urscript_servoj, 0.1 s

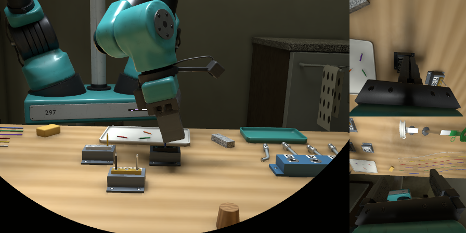R joints -8 27 82 -21 75 14, 643 -309 1145, 0 0 -100, 0 -100 0, 94. L joints -20 57 86 -45 53 122, 725 71 874, 10 25 -96, 94 -33 1, 2. Camera 1346 -107 1067, -93 27 -24, 27 96 3
servoj([-0.1350, 0.4702, 1.4361, -0.3604, 1.3020, 0.2433]) # right
rq_move(0) # right
servoj([-0.3410, 0.9921, 1.5017, -0.7789, 0.9298, 2.1225]) # left
rq_move(250) # left

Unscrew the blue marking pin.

servoj([-0.3463, 1.0203, 1.4211, -0.6763, 1.0571, 2.4012]) # left
rq_move(255) # left
